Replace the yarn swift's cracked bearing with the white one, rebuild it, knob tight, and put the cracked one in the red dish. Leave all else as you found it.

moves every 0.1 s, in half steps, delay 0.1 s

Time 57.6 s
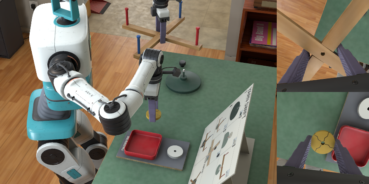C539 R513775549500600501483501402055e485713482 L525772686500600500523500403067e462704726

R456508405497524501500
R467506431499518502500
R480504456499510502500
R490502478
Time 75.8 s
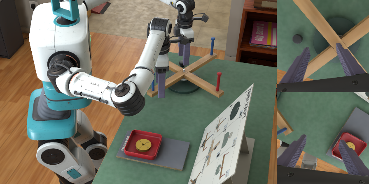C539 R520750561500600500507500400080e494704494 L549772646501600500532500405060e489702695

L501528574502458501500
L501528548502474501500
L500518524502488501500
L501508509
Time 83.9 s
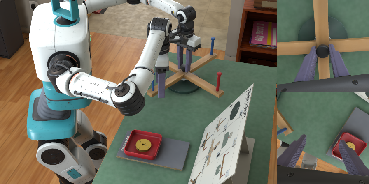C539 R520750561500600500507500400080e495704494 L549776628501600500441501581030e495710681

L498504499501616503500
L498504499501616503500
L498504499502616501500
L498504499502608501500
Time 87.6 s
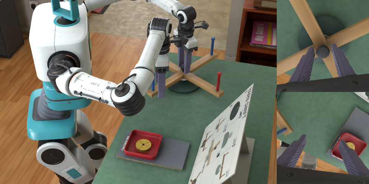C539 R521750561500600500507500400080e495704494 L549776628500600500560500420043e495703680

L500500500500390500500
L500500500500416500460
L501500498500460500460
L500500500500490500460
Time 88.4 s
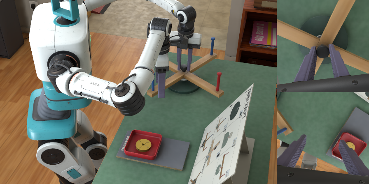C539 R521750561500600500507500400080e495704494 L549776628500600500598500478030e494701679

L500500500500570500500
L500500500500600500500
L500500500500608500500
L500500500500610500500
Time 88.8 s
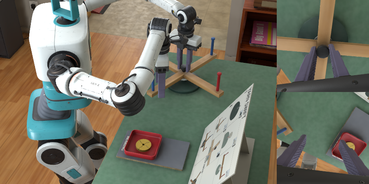C539 R521750561500600500507500400080e495704494 L549776628500600500571500430029e495703680

L500500500500610500500
L500500500500610500500
L500500500500610500500
L500500500500610500500
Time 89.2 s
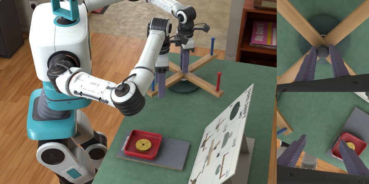C539 R521750561500600500507500400080e495704494 L548776628500600500495500400029e495706680

L500500500500610500500
L500500500500610500500
L501500498500610500500
L501500498500610500500
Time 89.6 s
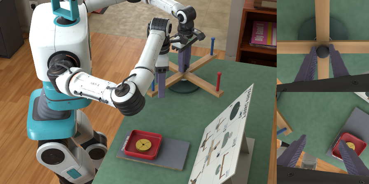C539 R521750561500600500507500400080e495704494 L549776628500600500429500429029e495707681

L501500498500610500500e501502498
L501500498500610500500
L501500498500610500500
L500500500500610500500
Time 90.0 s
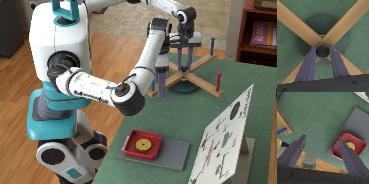C539 R521750561500600500507500400080e495704494 L549776628500600500401500515029e495709681

L500500500500610500500
L500500500500610500500
L501500498500610500500
L501500498500610500500
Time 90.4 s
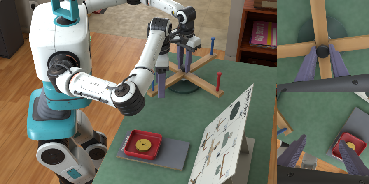C539 R521750561500600500507500400080e494704494 L549776628500600500445500584029e496710681

L500500500500610500500
L500500500500610500500
L500500500500610500500
L500500500500584500500
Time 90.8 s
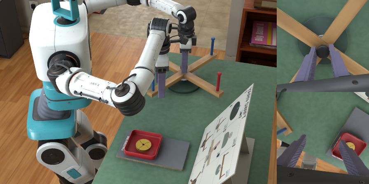C539 R521750561500600500507500400080e495704494 L549776628500600500516500599029e496711681

L500500500500540500500
hold
hold
L500500500500500500514
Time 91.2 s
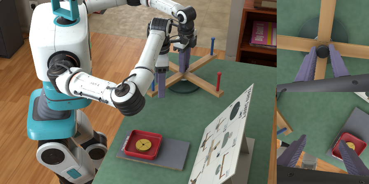C539 R521750561500600500507500400080e495704494 L549776628500600500552500586029e496712681

hold
hold
hold
L500500500500492500500
L500500500500454500500
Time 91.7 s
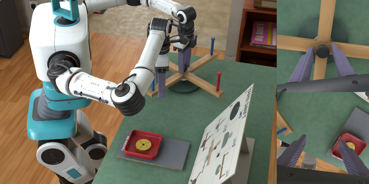C539 R521750561500600500507500400080e495704494 L549776628500600500551500586043e496712681

L500500500500412500500e502490496
L498500499500394500500
L500500500500390500500
L500500500500390500500
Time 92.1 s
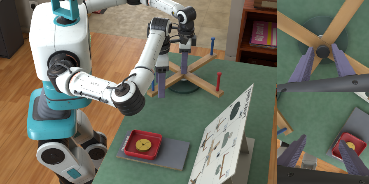C539 R521750561500600500507500400080e495704494 L548776628500600500499500600043e496710681

L500500500500390500500
L500500500500390500500
L500500500500390500500
L500500500500390500500
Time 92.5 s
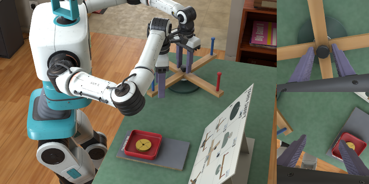C539 R521750561500600500507500400080e494704494 L549776628500600500425500566043e496710681

L500500500501390498500
L500500500501390498500e498488499
L500500500498392499500
L500500500498392499500
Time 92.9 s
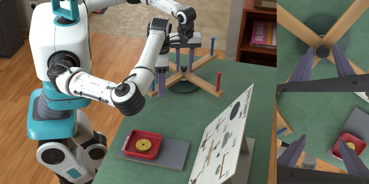C539 R521750561500600500507500400080e494704494 L548776628500600500402500478043e495708681

L500500500500390500500
L500500500500390500500
L500500500500390500500
L500500500500390500500
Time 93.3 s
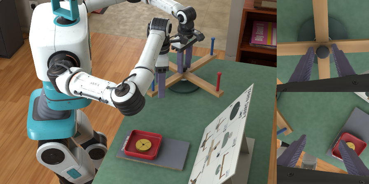C539 R521750561500600500507500400080e495704494 L549776628500600500442500418043e495707680

L500500500501390498500
L500500500501390498500e496484498
L500500500500390500500
L500500500500390500500
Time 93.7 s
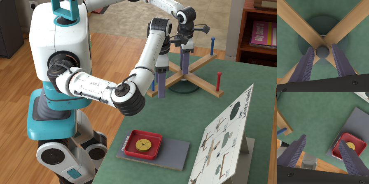C539 R521750561500600500507500400080e495704494 L548777628500600500532500405043e495704680

L500500500500392500500
L500500500500392500500
L500500500500398500460
L500500500500436500460
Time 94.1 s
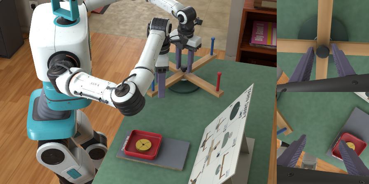C539 R521750561500600500507500400080e495704494 L549776628500600500592500460043e495702679

L500498500500478500460
hold
hold
L500500500500500500469
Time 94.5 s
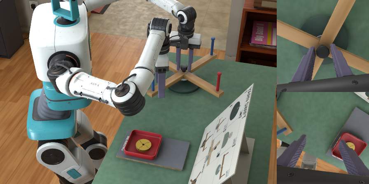C539 R521750561500600500507500400080e495704494 L549776628500600500597500478030e494702679

L500500500500508500500
L500500500500548500500
L500500500500588500500
L500500500500606500500
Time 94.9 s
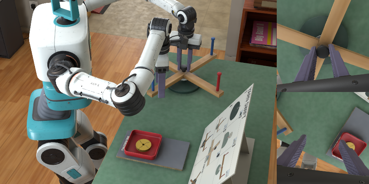C539 R521750561500600500507500400080e495704494 L549776628500600500589500454029e495703679

L500500500500610500500
L500500500500610500500
L500500500500610500500
L500500500500610500500
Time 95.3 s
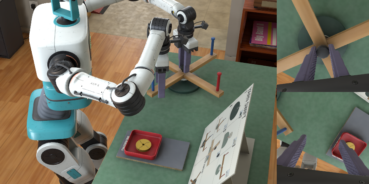C539 R521750561500600500507500400080e495704494 L549776628500600500526500403029e495705680

L500500500499610502500
L500500500499610502500e501500498
L500500500500610500500
L500500500500608500500
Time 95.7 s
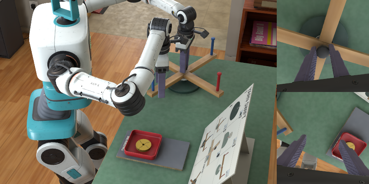C539 R521750561500600500507500400080e495704494 L549776628500600500445500416029e495706680

L500500500500608500500
L500500500500610500500
L500500500500610500500
L500500500500610500500
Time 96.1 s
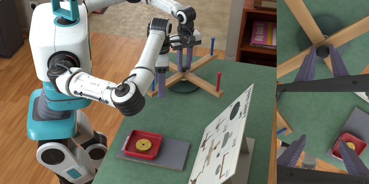C539 R521750561500600500507500400080e495704494 L549776628500600500401500484029e495708681

L500500500502610501500
L500500500502610501500
L500500500500610500500
L500500500500610500500
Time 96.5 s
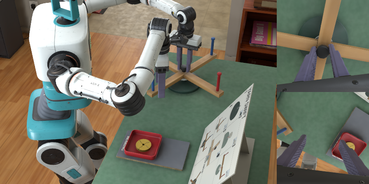C539 R521750561500600500507500400080e495704494 L549776628500600500422500563029e495710681

L500500500502610501500
L500500500502610501500
L500500500500610500500
L500500500502610501500
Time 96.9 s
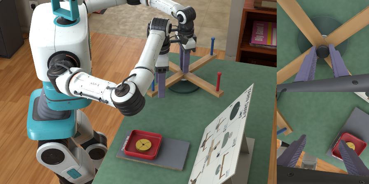C539 R521750561500600500507500400080e495704494 L549777628500600500494500600029e496711681

L500500500502602501500
L500500500502564501500
hold
hold
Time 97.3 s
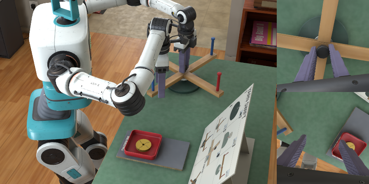C539 R521750561500600500507500400080e495704494 L549777628500600500551500586029e496712681

hold
L500500500500500500514
hold
hold
hold
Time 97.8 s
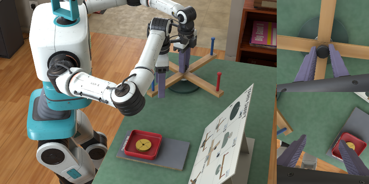C539 R521750561500600500507500400080e495704494 L549777628500600499552501586038e496712681

L500500500500476500500
L500500500500430500500
L500500500500400500500e502490496
L500500500500392500500
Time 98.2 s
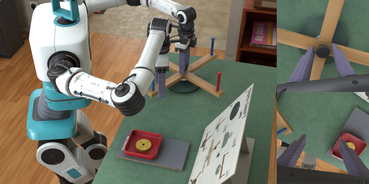C539 R521750561500600500507500400080e495704494 L549777628500600500519500598043e496711681

L500500500501390498500
L500500500500390500500
L500500500500390500500
L500500500500390500500
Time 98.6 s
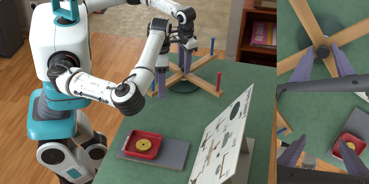C539 R521750561500600500507500400080e495704494 L549777628500600500440500580043e496710681

L500500500500390500500
L500500500500390500500
L500500500500392500500
L500500500501392498500
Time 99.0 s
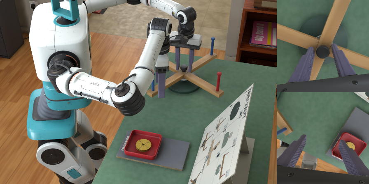C539 R521750561500600500507500400080e495704494 L548777628499600500400499509043e496709680

L500500500501390498500e497488501
L500500500498390499500
L500500500498390499500
L500500500500390500500
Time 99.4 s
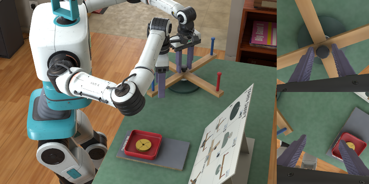C539 R521750561500600500507500400080e495704494 L549777628500600500427500432043e495707681

L500500500500390500500
L500500500500390500500
L500500500501390498500
L500500500501390498500e496482498
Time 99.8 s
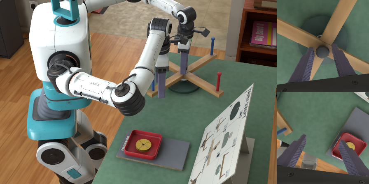C539 R521750561500600500507500400080e494704494 L549777628500600500502500400043e495706680

L500500500500392500500
L500500500500392500500
L500500500500390500500
L500500500500390500500
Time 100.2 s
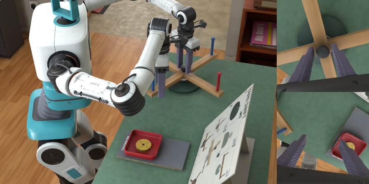C539 R521750561500600500507500400080e495704494 L549777628500600500575500434043e495703680

L500500500500416500460
L500498500500460500460
L500498500500490500460
L500500500500500500465
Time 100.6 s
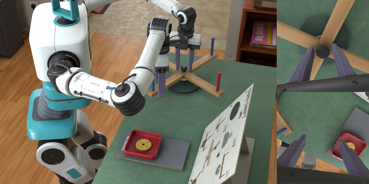C539 R521750561500600500507500400080e495704494 L549777628500600500597500478031e495702679

hold
hold
L500500500500526500500
L500500500500570500500
L500500500500598500500
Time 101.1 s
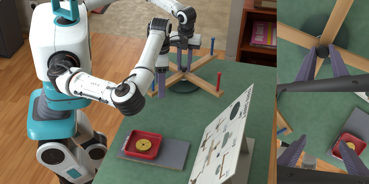C539 R521750561500600500507500400080e495704494 L549777628500600500593500463029e495703679

L500500500500608500500
L500500500500610500500
L500500500500610500500
L500500500500610500500
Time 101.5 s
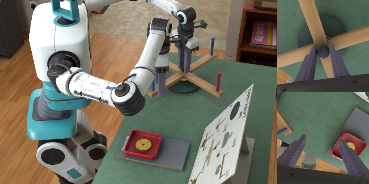C539 R521750561500600500507500400080e495704494 L549777628500600500536500407029e495705680

L500500500500610500500
L500500500499610502500
L500500500500610500500
L500500500500610500500
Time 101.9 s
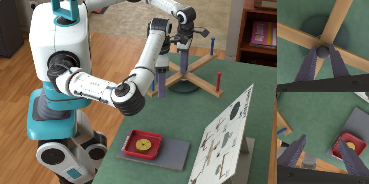C539 R521750561500600500507500400080e495704494 L549777628500600500455500411029e495707681

L500500500500610500500
L500500500502610501500
L500500500502610501500
L500500500500610500500
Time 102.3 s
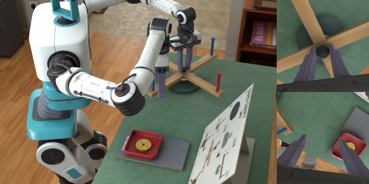C539 R521750561500600500507500400080e495704494 L549777628500600500403500474029e495709681

L500500500500610500500e499500502
L500500500500610500500
L500500500500610500500
L500500500502610501500
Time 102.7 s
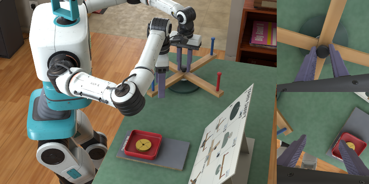C539 R521750561500600500507500400080e495704494 L549777628500600500416500554029e495710681

L500500500502610501500
L500500500500608500500
L500500500502608501500
L500500500502610501500
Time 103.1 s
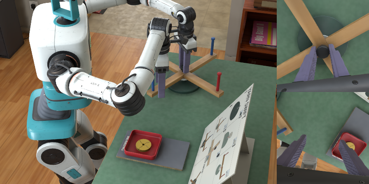C539 R521750561500600500507500400080e495704494 L549777628500600500484500599029e496711681

L500500500502610501500
L500500500502586501500
L500500500502542501500
hold
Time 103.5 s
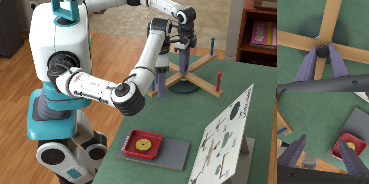C539 R521750561500600500507500400080e495704494 L549777628500600500551500586029e496712681

hold
L500500500500500500514
hold
hold
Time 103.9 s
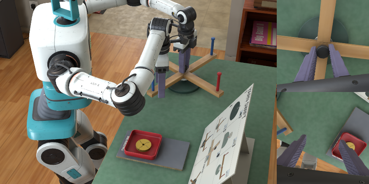C539 R521750561500600500507500400080e495704494 L549777628500600499552501585029e496712681

hold
hold
hold
L500500500500492500500
L500500500500452500500
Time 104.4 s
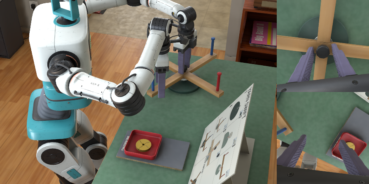C539 R521750561500600500507500400080e495704494 L549777628500600500551500586043e496712681

L500500500500412500500
L500500500500394500500
L500500500500390500500e497486501
L500500500500390500500
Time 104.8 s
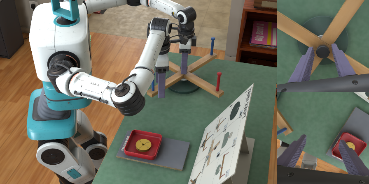C539 R521750561500600500507500400080e495704494 L549777628500600500488500599043e496710681

L501500498501390498500
L500500500500390500500
L500500500500390500500
L500500500500390500500
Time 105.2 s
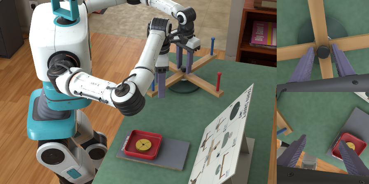C539 R521750561500600500507500400080e495704494 L549777628500600500418500558043e496709680

L500500500500392500500
L500500500498392499500
L500500500499390497500
L500498500501390498500
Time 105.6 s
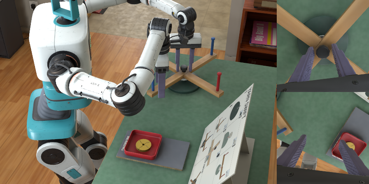C539 R521750561500600500507500400080e495704494 L548777628500600500401500489043e495709681

L500498500500390500500
L500500500500390500500
L500502500500390500500
L500500500500390500500
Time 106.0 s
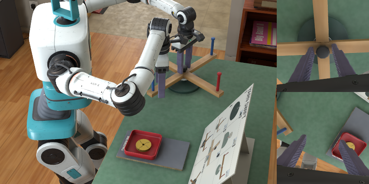C539 R521750561500600500507500400080e495704494 L549777628500600500442500418043e495707680

L500500500500390500500
L500500500500390500500e496484498
L500500500501392498500
L500500500501392498500
